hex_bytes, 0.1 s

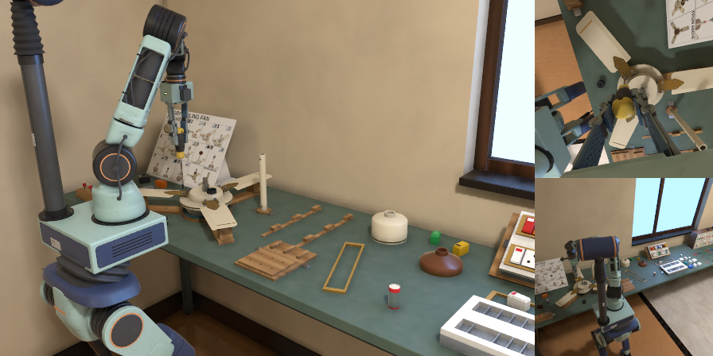R -304 416 1708, -2 100 -1, 62 2 79, 31. Base. Camera 689, -1 31 95, 100 3 0

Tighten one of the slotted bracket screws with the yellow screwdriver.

7FB8028028097F3530D79800800800
